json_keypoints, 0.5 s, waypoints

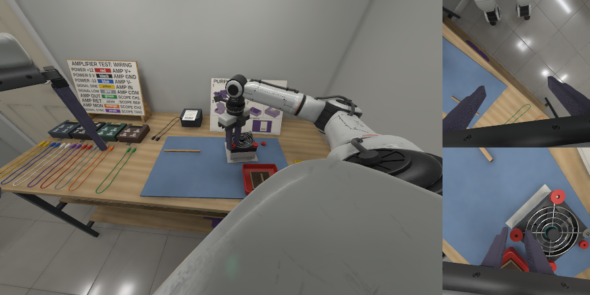R 428 -453 107, 0 0 -100, -9 -100 0, 34. L 441 15 363, 0 0 -100, 0 100 0, 128. Base. Head -47 43. Camera 127 -60 548, 50 -53 -68, -73 -69 0
{"right": {"points": [428.3, -452.4, 226.6, 430.5, -425.7, 106.6, 425.7, -479.5, 106.7]}, "left": {"points": [440.5, 15.4, 483.3, 440.5, 89.3, 363.2, 440.8, -58.7, 363.3]}, "base": [0.0, 0.0, 0.000], "head": [-0.812, 0.749]}

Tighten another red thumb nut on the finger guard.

{"right": {"points": [428.3, -452.5, 226.6, 430.1, -443.0, 106.6, 426.2, -462.6, 106.6]}}
